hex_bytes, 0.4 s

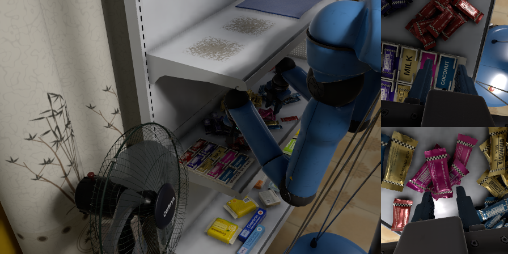R 295 926 1439, -11 96 25, -58 -27 77, 36. L 136 857 1143, 13 92 36, 83 10 -55, 36. Base. Camera 1669, -3 57 82, 100 5 0

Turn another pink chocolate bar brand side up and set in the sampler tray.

8008008518008008009CD8008008008008008009CE800800800
